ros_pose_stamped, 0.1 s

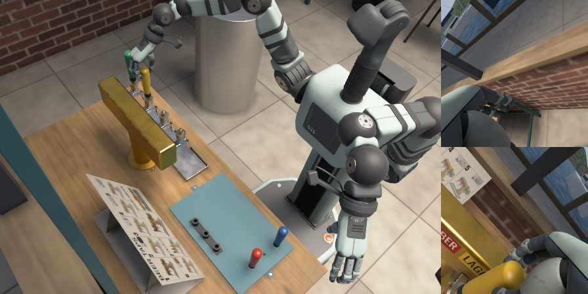R 477 -510 377, -1 1 -100, 100 -1 -1, 26, tips 12 20 104, 20 59 105, 5 59 105, -9 35 47. L 498 302 542, 1 0 -100, -66 -75 -1, 81, tips 13 10 103, 18 -89 104, 3 -89 105, -11 -90 102. Base. Camera 863 336 1237, -39 -43 -81, -80 60 7
right_pose: {position: {x: 0.4768, y: -0.5096, z: 0.3774}, orientation: {x: -0.710, y: -0.704, z: -0.001, w: 0.006}}
right_gripper: {position: 0.0259}
right_thumb: {thumb_x: 0.0119, thumb_y: 0.0201, thumb_z: 0.1041}
right_index: {index_x: 0.0201, index_y: 0.0585, index_z: 0.1050}
right_middle: {middle_x: 0.0050, middle_y: 0.0587, middle_z: 0.1053}
right_ring: {ring_x: -0.0089, ring_y: 0.0352, ring_z: 0.0474}
left_pose: {position: {x: 0.4975, y: 0.3024, z: 0.5424}, orientation: {x: -0.936, y: 0.353, z: -0.004, w: 0.001}}
left_gripper: {position: 0.0806}
left_thumb: {thumb_x: 0.0126, thumb_y: 0.0103, thumb_z: 0.1033}
left_index: {index_x: 0.0177, index_y: -0.0890, index_z: 0.1043}
left_middle: {middle_x: 0.0034, middle_y: -0.0895, middle_z: 0.1053}
left_ring: {ring_x: -0.0106, ring_y: -0.0901, ring_z: 0.1021}
base: {forward: 0.0000, left: 0.0000, turn_left: 0.000}

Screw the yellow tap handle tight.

right_pose: {position: {x: 0.4768, y: -0.5113, z: 0.3774}, orientation: {x: -0.864, y: -0.504, z: 0.001, w: 0.003}}
right_gripper: {position: 0.0108}
right_thumb: {thumb_x: 0.0149, thumb_y: 0.0321, thumb_z: 0.1021}
right_index: {index_x: 0.0192, index_y: 0.0535, index_z: 0.1040}
right_middle: {middle_x: 0.0050, middle_y: 0.0527, middle_z: 0.1033}
right_ring: {ring_x: -0.0089, ring_y: 0.0351, ring_z: 0.0474}
left_pose: {position: {x: 0.4978, y: 0.3018, z: 0.5423}, orientation: {x: -0.935, y: 0.353, z: -0.004, w: 0.001}}
base: {forward: 0.0000, left: 0.0001, turn_left: -0.001}
